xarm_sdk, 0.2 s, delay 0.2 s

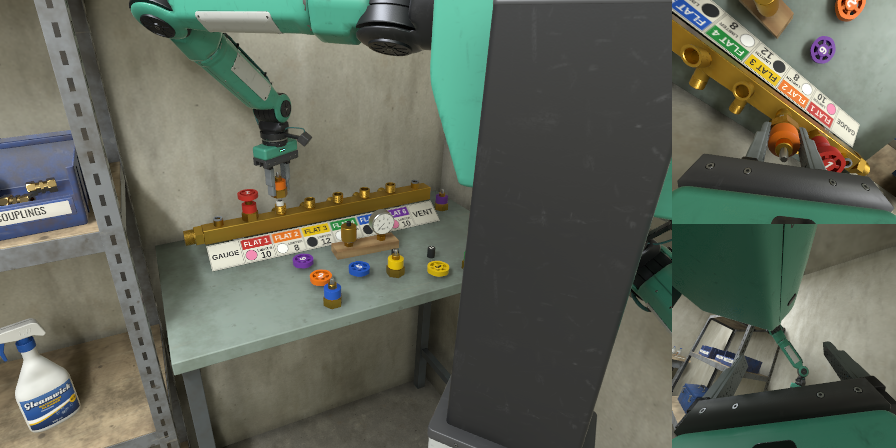R 158 25 331, -13 79 60, 90 -16 41, 110. L 318 670 155, 0 0 -100, -98 19 0, 38. Base. Camera -581 -16 609, 77 45 -45, 49 -87 -2
right.set_servo_cartesian([157.8, 24.9, 331.4, 34.4, -43.6, -125.6])
right.set_gripper_position(850)
left.set_servo_cartesian([317.8, 670.2, 155.3, 179.9, 0.1, -100.9])
left.set_gripper_position(291)
base.move(0.0, 0.0, 0.0)

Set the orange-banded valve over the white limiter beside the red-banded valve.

right.set_servo_cartesian([157.9, 25.1, 331.4, 34.5, -43.7, -125.6])
left.set_servo_cartesian([318.2, 670.3, 143.7, 179.8, 0.0, -100.8])
left.set_gripper_position(221)
base.move(0.1, -0.1, 0.0)
